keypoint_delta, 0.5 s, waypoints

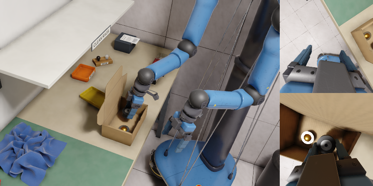R 57 1021 1071, -25 97 -4, -17 0 99, 58. L 235 943 835, -31 94 -15, -44 0 90, 94. Base. Camera 1085, 7 64 76, 99 -11 0

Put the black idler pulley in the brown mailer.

R501540501501499489498500508 L500500500 B500500500
